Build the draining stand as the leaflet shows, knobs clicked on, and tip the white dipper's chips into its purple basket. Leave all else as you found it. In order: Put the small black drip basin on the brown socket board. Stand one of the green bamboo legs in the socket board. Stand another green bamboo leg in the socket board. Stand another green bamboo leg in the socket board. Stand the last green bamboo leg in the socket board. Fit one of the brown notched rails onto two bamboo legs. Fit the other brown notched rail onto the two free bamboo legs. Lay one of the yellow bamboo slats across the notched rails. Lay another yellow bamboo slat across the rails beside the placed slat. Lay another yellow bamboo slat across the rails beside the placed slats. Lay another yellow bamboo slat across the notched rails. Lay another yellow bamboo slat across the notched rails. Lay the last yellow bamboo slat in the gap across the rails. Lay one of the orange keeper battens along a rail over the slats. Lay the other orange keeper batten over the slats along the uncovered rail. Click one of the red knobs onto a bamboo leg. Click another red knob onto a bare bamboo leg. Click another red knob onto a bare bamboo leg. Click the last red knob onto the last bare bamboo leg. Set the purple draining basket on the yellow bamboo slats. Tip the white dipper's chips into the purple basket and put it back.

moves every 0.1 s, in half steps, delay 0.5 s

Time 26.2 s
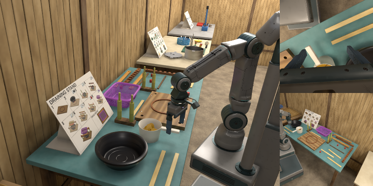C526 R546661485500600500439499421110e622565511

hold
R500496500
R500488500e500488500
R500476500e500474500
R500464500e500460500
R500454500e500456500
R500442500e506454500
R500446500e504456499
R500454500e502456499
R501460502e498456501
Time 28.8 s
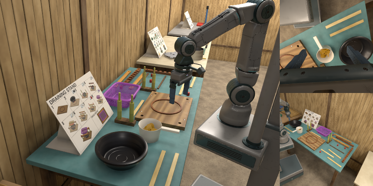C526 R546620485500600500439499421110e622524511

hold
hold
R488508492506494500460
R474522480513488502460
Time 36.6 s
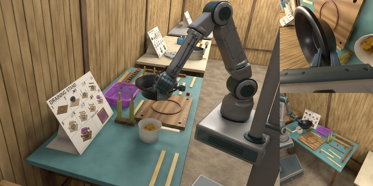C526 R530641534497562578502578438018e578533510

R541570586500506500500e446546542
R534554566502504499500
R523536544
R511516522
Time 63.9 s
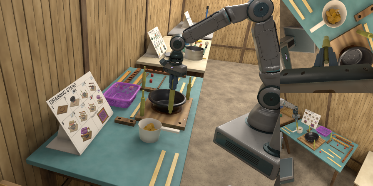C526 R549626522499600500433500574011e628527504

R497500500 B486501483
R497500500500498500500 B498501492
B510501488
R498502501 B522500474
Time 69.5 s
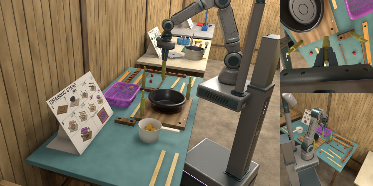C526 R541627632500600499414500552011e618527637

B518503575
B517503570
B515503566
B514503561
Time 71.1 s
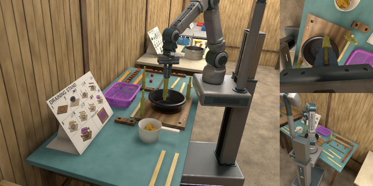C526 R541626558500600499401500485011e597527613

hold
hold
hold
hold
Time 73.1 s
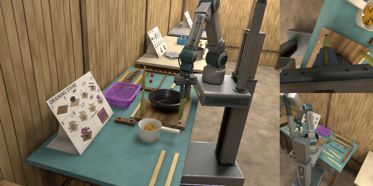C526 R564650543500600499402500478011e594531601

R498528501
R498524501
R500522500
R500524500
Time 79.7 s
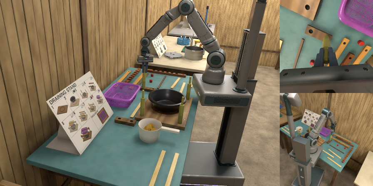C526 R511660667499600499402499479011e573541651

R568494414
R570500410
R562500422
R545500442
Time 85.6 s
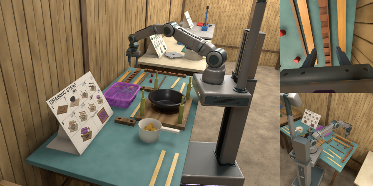C526 R488670730499600500405499530052e555582681

R499586498
R499572498
R500550500
R500534500
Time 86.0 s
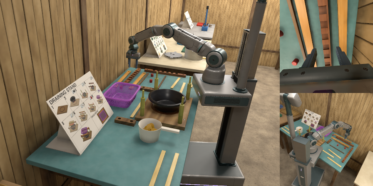C526 R488678730499600500405499530052e553586681

R500516500
hold
hold
R502500499500500500460
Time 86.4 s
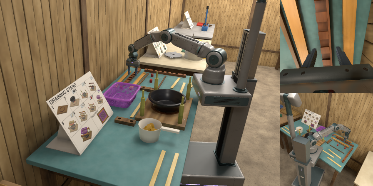C526 R487693730499600499405499531052e551595683

R500500500500500500460
R500500500500500500469
hold
R502496499
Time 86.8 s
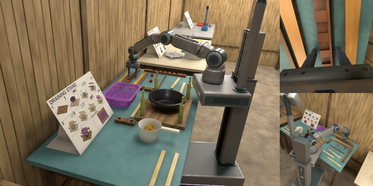C526 R487695730499600500405499531052e551597683

R502476496
R504450486
R510426457
R518414426
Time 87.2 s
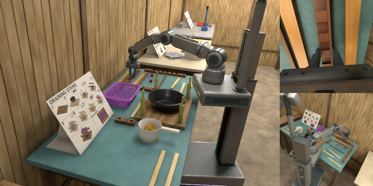C526 R487695730499600500405499531029e551597683

R524414402
R527420391
R529432384
R531438380e536408434
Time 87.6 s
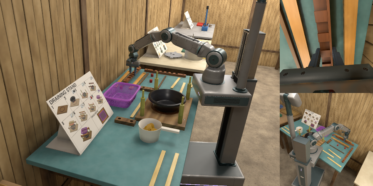C526 R489687726499600500405499531029e552587680

R533446376e538418435
R533452373
R531456372
R531456372
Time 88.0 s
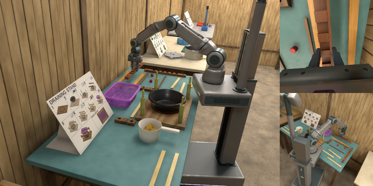C526 R494671705498600500405499531029e557564666

R531454375
R533454376
R533456373
R533456373
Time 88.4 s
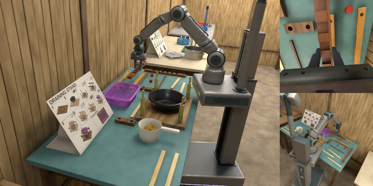C526 R500661679499600500405499530029e565548652

R531456375
R531456375
R531458372
R531462372
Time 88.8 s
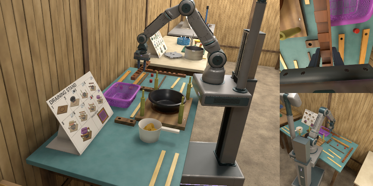C526 R507652653499600500405499530029e574537637

R531474375
R531486383
R523492408
R517494437
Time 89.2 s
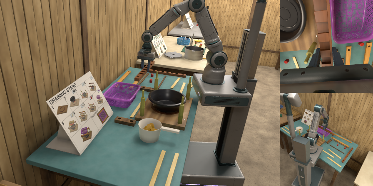C526 R514643627499600500405499530029e584531627

R506498471
R502500490
hold
hold
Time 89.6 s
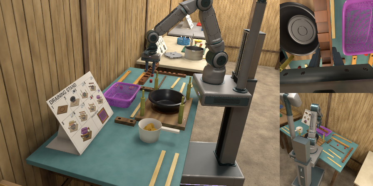C526 R520639604499600500405500530029e590529620

hold
hold
R498516501
R498532501
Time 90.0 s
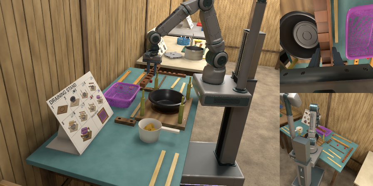C526 R521639600500600500405500530029e590529618

R500536500
R500526500e483508502
R500518500e487506503
R498518501
R500524500
R502534499
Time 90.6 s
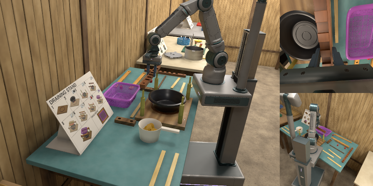C526 R521643600500600500405500530029e587530618

R500546500
R500550500
R500540500
R500524500
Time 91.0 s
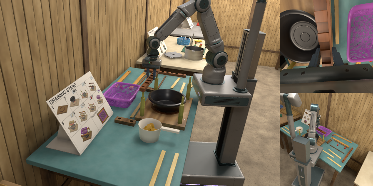C526 R521648600500600500405500530029e585532618

R501510502
hold
R500500500
hold
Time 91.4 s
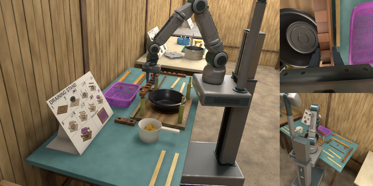C526 R521657600500600500405500530029e579535616

R500502500500500500516
hold
hold
hold
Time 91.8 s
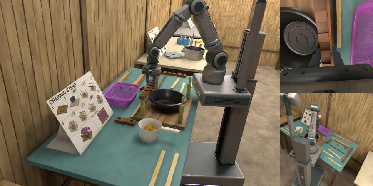C526 R521659600500600500405500530029e578536616

hold
hold
R500476503500498500507
R502452511500496500500
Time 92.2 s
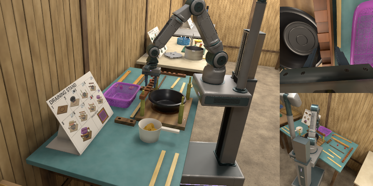C526 R521660600500600500405500530045e578536616

R511436543499488498500
R522440579500478497500
R527452610499470496500
R531466621499466496500
R532478628499464496500
R532486628497462497500
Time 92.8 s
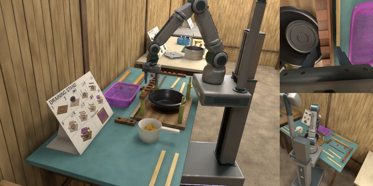C526 R522652603500600499404500526052e583532619

R532498628496462495500
R532510628498462494500
R532522628499464496500
R532528628497464497500
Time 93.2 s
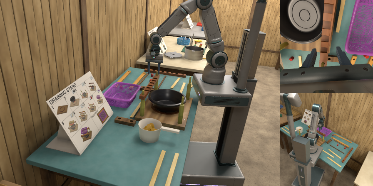C526 R527644627502600499400502504052e592527629

R533528626497462497500
R531530627497462497500
R531530627497464497500e483522568
R532530628497464497500
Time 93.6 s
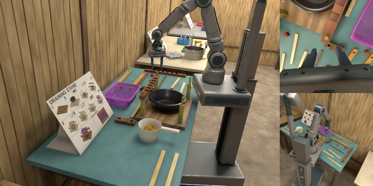C526 R534645653505600498403505478052e593527638

R531530627496464498500
R531530624495464497500
R533530626495464497500
R534530627496462498500
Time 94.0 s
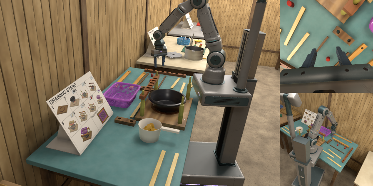C526 R540651679508600497412505453052e590531650

R533528626496462498500
R531528624496464498500
R530530625496464498500
R533530626495464497500
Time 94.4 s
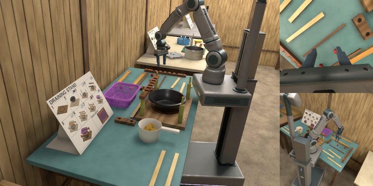C526 R546658705510599495427505432052e587537666

R531528621495466497500
R529526613496468498500
R522522587497476500500
R516514558497484500500
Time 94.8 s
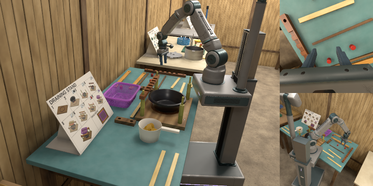C526 R553664731513599495447503415052e587547683

R505506527500492500500
hold
hold
R499498498500500500500
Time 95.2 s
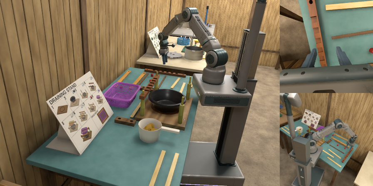C526 R559669754515599494466500406052e589560697

R500500500
R500504500
R500520500
R500542500
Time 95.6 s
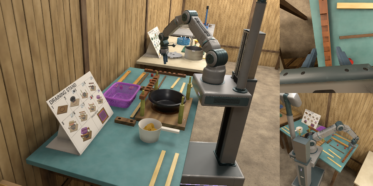C526 R560670757515599495470500405052e589562699

R500570500
R500588500
R500586500
R500572500
R502550499
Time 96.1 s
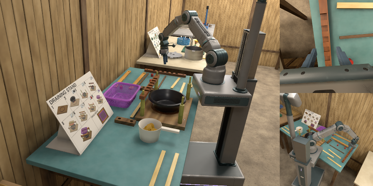C526 R560672757515599494470499405052e589564700

R500534500
hold
R500506500
hold
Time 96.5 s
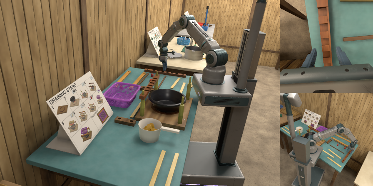C526 R559689757515599494470499405052e586574705

hold
R500498500500500500460
R500498500500500500460
R500500500500500500460
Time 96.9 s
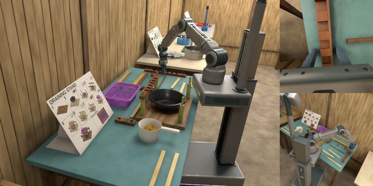C526 R559695757515599494470499405052e585577706

R500500500500500500490
R497488497500498500490
R494468490500496500490
R485446468500492500500e507450475
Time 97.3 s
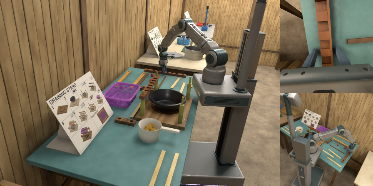C526 R560695757515599494470499405029e585577706

R472432437500486500500
R464432410500480500500
R458438394500476500500
R461444385499474498500
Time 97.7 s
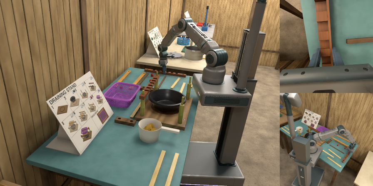C526 R559692757515599495471499404029e585575705

R465444384499472498500
R468444382499472498500
R473444380500474500500
R478446381500474500500
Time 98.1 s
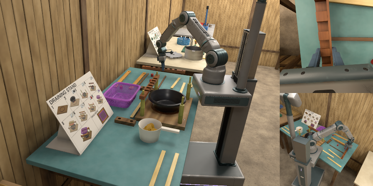C526 R552679740516599497484500401029e584560694

R483446380497474500500
R488444380497474500500
R491444380499474498500
R495444379500472500500
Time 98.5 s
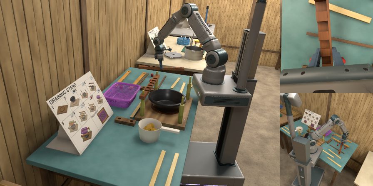C526 R546668716516599501503500400029e584546678

R500444378500472500500
R505444381500472500500
R508444381499474498500
R512450380499472498500
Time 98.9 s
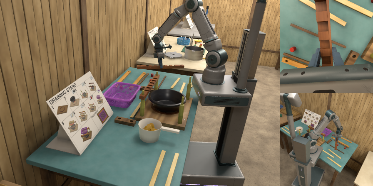C526 R543657692516599504522500402029e588535663

R517458376499470498500
R524472373497470500500
R529486372497470500500
R533496373500468500500
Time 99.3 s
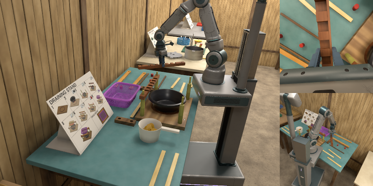C526 R544646667515599507541501409029e597527648

R536498373500466500500
R543498375499466498500
R548498376499466498500
R552498377499464498500
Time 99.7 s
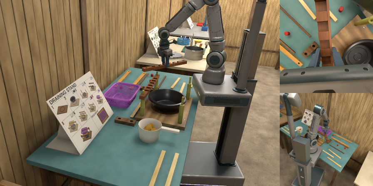C526 R549640641514599510559500420029e607523636

R556498379497462500500
R560498386497462500500
R561496391499464498500
R553498409499468498500
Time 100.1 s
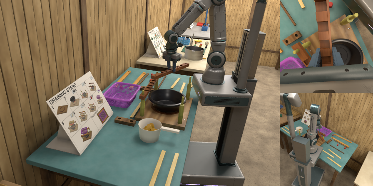C526 R558639616511598514577500436029e612522629

R540498433499476498500
R522498462497486500500
R508498482
hold
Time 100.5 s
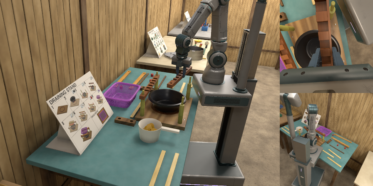C526 R571639592507598516591500459029e616521625

R500500500500500500500
hold
R500508500
R498524501
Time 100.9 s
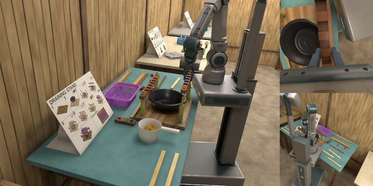C526 R576639583505599516595500470029e615521623

R498534501e456508501
R498532501e459508501
R500524503e469506501
R501518502
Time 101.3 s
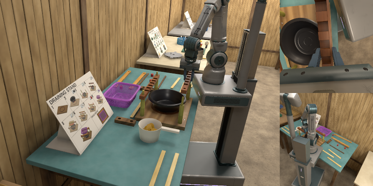C526 R576639583505599516595500470029e615522623

R500520500
R500528500
R500540500
R500548500
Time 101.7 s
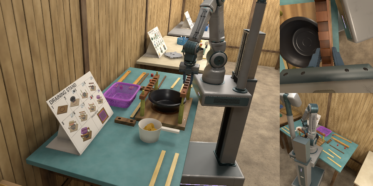C526 R576646583505599516595499470029e607523623

R500546500
R500534500
R500518500
hold
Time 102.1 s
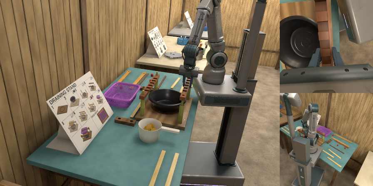C526 R576651583505599516595500470029e600525622

hold
R500502500500500500516
hold
hold
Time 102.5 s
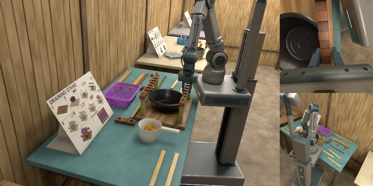C526 R576659583506599516595499470029e592528620

hold
hold
hold
R497476500500500500508
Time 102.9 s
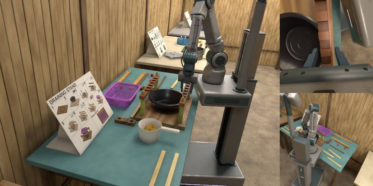C526 R576659583505599516595500470045e592528619

R486452499498500501500
R454446495497500503500
R420458490496500501500
R393478487494500500500
R386494488493500501500
R383500488493500504500
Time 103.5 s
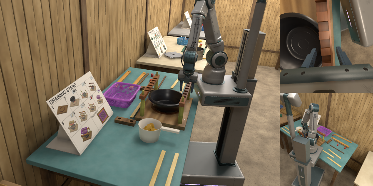C526 R575654583505599515595500470053e596526621

R380502488495500504500e427536511
R382502486494500502500
R382502486493500504500
R382500486493500504500
